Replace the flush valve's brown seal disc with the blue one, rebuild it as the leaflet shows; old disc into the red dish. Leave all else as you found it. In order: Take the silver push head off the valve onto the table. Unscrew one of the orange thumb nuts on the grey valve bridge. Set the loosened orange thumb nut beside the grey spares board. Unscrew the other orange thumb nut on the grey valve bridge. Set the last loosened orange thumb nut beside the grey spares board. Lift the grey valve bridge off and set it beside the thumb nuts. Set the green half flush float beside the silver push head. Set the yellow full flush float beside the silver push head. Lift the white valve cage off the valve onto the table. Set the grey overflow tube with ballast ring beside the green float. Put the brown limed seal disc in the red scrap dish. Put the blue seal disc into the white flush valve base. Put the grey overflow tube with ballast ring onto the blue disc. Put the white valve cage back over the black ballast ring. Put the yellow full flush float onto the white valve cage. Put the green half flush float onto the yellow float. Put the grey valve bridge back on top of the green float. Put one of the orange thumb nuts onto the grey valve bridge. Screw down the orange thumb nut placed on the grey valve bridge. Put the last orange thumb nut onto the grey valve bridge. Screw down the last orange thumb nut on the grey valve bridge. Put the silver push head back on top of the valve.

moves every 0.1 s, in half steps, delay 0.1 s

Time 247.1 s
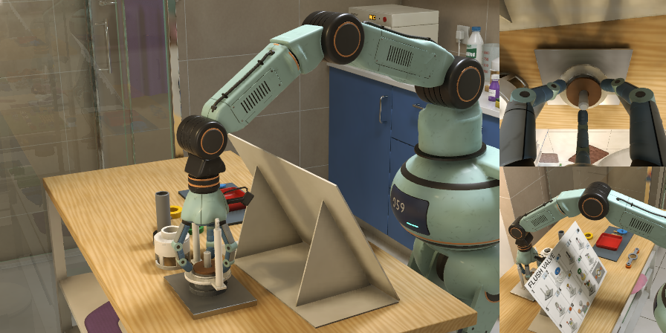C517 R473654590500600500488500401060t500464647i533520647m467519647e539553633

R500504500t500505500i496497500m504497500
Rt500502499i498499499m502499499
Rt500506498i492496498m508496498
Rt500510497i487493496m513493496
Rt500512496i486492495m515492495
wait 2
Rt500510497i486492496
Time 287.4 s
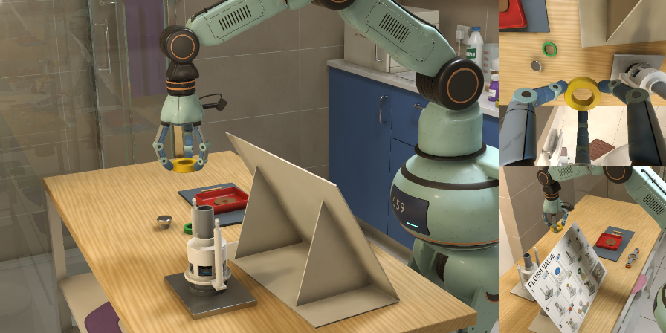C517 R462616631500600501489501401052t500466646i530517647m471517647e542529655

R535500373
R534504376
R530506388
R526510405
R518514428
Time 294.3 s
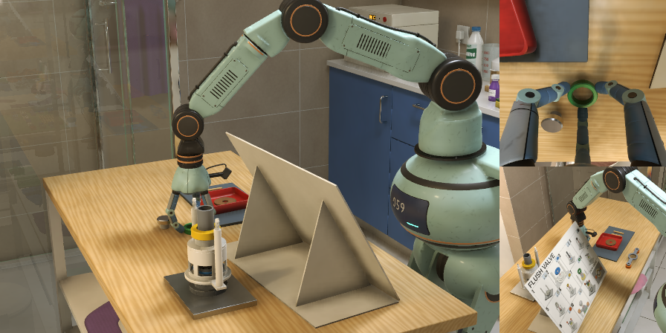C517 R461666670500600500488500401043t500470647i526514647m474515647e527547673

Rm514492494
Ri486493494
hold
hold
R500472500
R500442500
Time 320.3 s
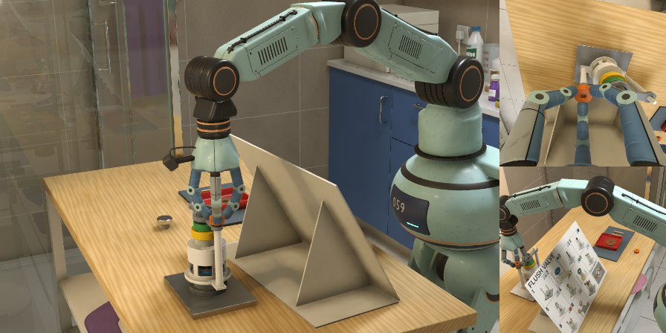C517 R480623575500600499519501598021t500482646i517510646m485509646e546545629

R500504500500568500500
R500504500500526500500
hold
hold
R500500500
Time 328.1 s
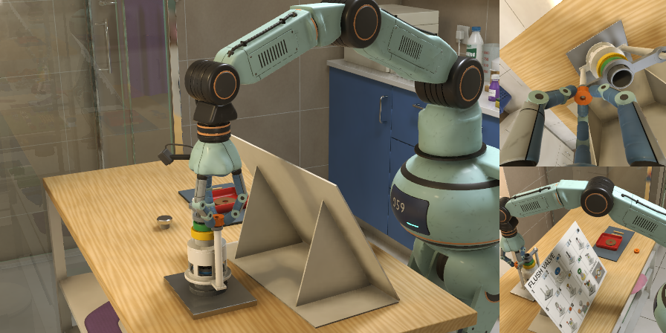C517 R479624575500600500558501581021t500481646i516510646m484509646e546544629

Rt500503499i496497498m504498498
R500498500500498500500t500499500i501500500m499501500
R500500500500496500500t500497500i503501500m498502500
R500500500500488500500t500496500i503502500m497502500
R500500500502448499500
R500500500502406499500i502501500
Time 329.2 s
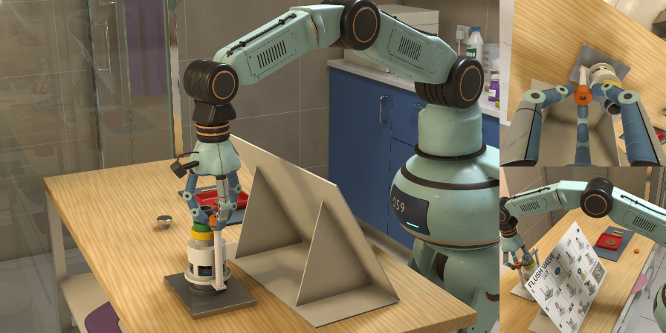C517 R479624575500600500448500585032t500476647i521512647m479512647e546545628

R498500501500382500500
R500500500500382500500
R500500500500382500500
R500498500500382500500
R500500500500380500500
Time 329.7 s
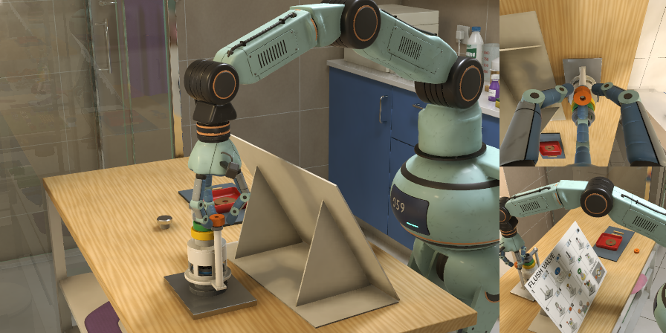C517 R479624575500600500400500491032t500475647i521512647m479512647e546545628

R500500500500382500500
R500500500500380500500
R500500500500380500500
R500500500500382500500
R500500500500382500500
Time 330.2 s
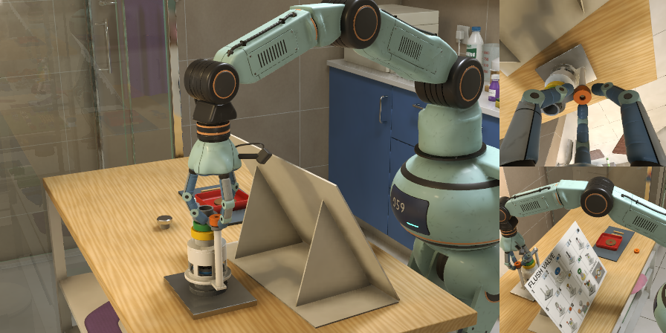C517 R479624575500600500465500406032t500475647i521512647m479512647e546545629

R500500500500380500500
R500500500500380500500
R500500500500382500500
R500500500501382502500
R500498500501382502500
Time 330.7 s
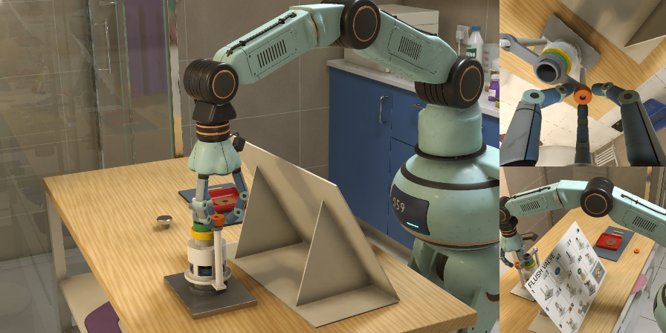C517 R479624575500600500569500427032t500475647i521512647m479512647e546545628

R500498500500380500500
R500500500500390500500
R500500500500432500500
R500500500500476500500
hold
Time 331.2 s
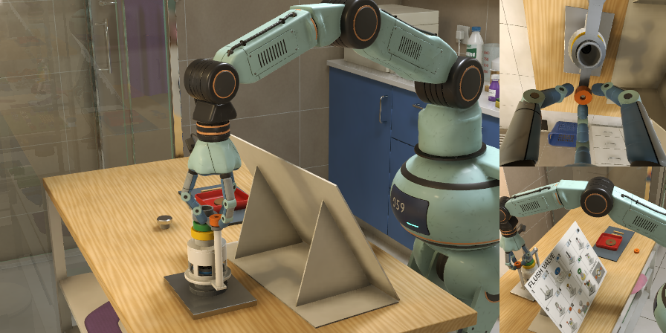C517 R479624575500600500600500505032t500475647i521512647m479512647e546545628

R500500500
Rt500505500i495497500m505497500
R500500500500502500500
Rt500505500i495497500m505497500
R500500500500504500500t500505500i499499500
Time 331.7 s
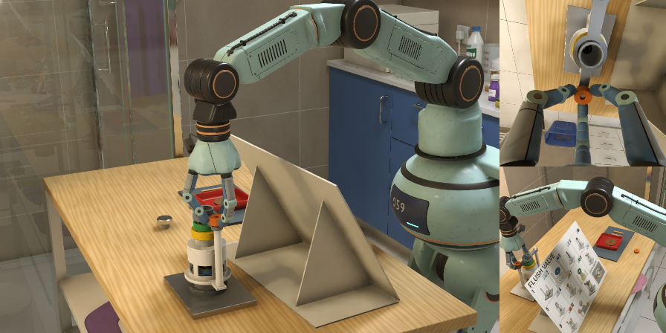C517 R479624575500600500600500505025t500480647i517510647m483510647e546545628

Rt500503499i495497498m505497498
R500500500500504500500t500508496i488493494m511494494
R500500500500512500500t500512493i482490490m517490490
R500500500500552500500t500513494i482490490m517490490
R500500500500594500500i482491490
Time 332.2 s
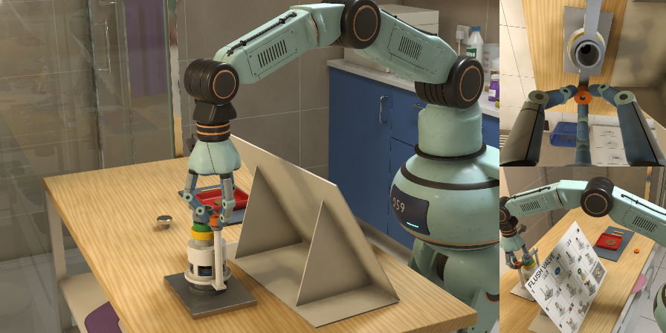C517 R479624575500600500599500486021t500482646i517509647m484510646e546545628

R500498500500612500500
R500498500500618500500i482492491
R499500498500618500500
R499500498500620500500
R499498498500620500500
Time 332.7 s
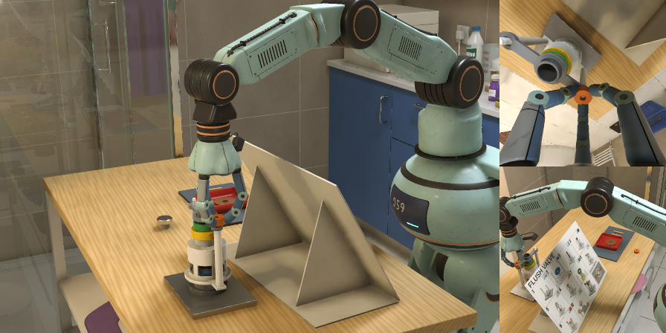C517 R479624575500600500533500406021t500482646i517508647m485510646e546545628

R499498498500620500500
R500500500500620500500i481493490m515490491
R500498500500618500500
R499498498500618500500
R499498498500618500500
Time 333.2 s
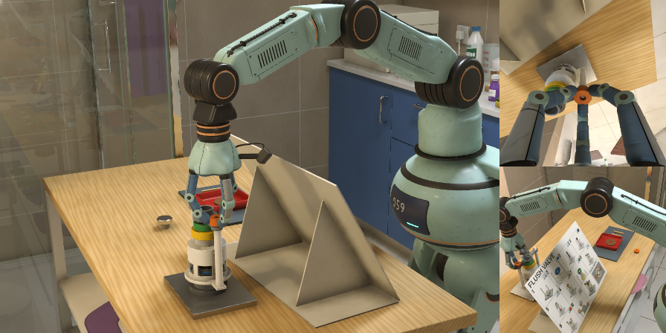C517 R479624575500600500429500429021t500481646i516508646m484509646e546545628

R500498500500618500500i482494491
R500498500500620500500
R500498500500620500500
R498498501501618502500
R498498501501618502500
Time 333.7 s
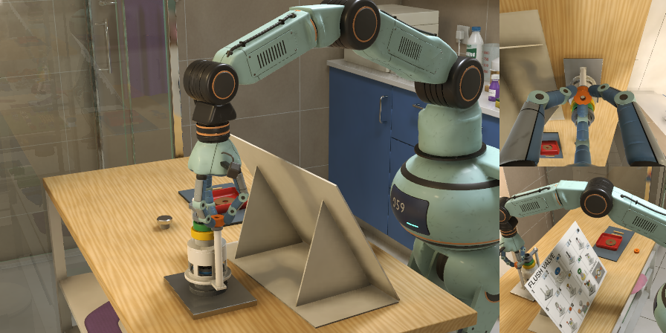C517 R479624575500600500405500532021t500481646i516509646m484509646e546545628

R500498500500618500500
R500498500500618500500
R500498500500618500500
R500498500500618500500
R500498500500620500500
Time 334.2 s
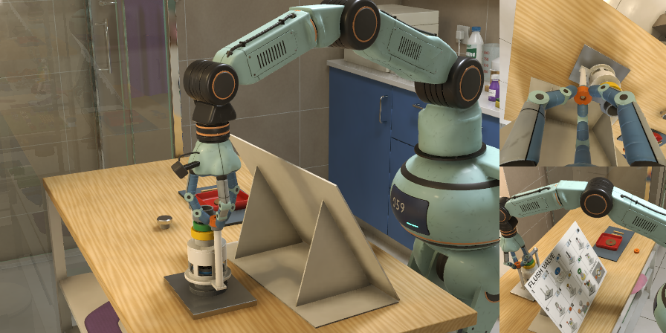C517 R479624575500600500487500599021t500482646i516509646m484509646e546545628

R500498500500620500500
R500498500500610500500
R500498500500570500500
R502498499500526500500
hold
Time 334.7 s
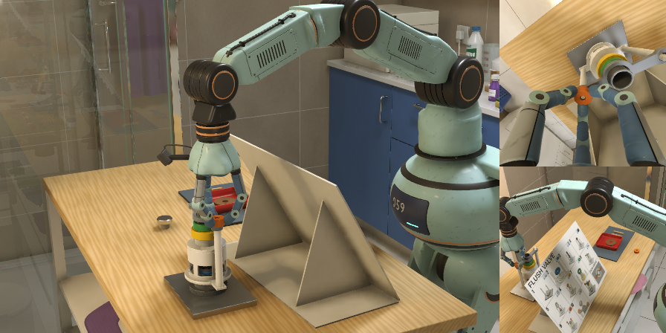C517 R479624575500600499559501581021t500482646i516510646m484510646e546545629

hold
Rt500509496i486495494m513492494
R500498500502498499500t500503499i495498498m504497498
R500498500502496499500t500499500i501500500m499500500
R502498499500488500500t500497500i503501500m497502500
R502500499498448501500t500496500i504502500m497502500
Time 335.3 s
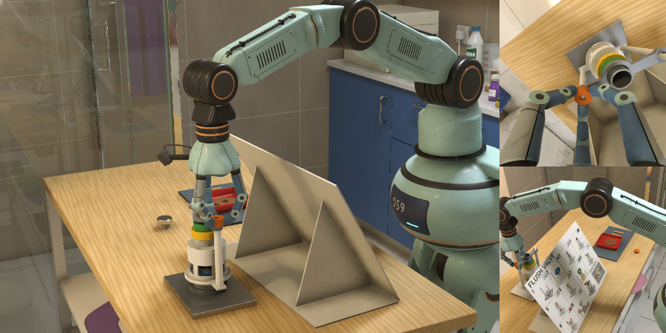C517 R479624575500600500557500582025t500480647i517511647m482510647e546545628

R500500500500406500500
R500500500500386500500t500498500
R500500500500382500500
R501500502500380500500t500499500
R500500500500382500500t500499500m499500500
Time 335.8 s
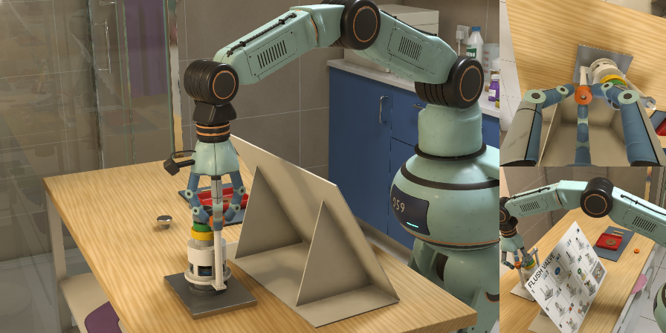C517 R479624575500600500469500595031t500477647i521512647m479512647e546545628

R500500500500382500500
R500500500500380500500
R500498500499382498500
R500500500499382498500
R498500501500380500500
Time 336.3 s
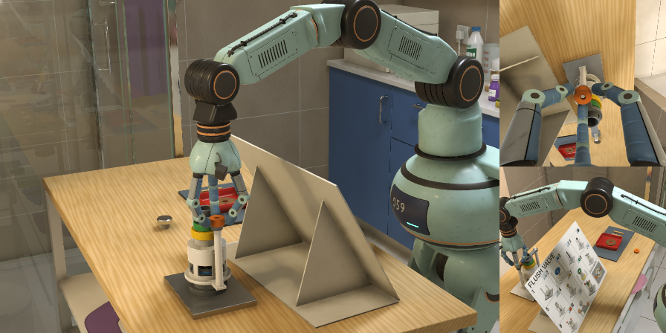C517 R479624575500600500401500514033t500476647i521512647m479512647e546545628

R498500501500382500500
R500500500500382500500
R500500500500380500500
R500498500500380500500
R500500500500382500500
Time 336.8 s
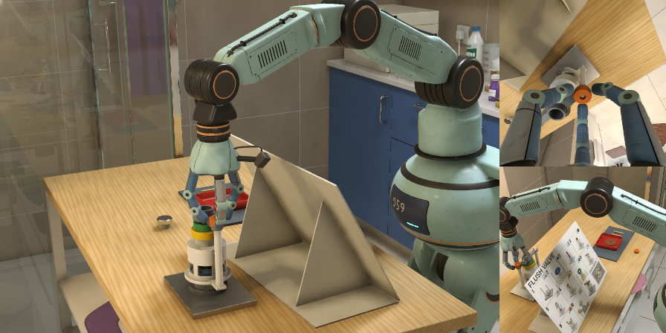C517 R479624575500600500444500417033t500476647i521512647m479512647e546545628

R500500500500382500500
R500500500500380500500
R500500500500382500500
R500500500500382500500
R500500500500380500500
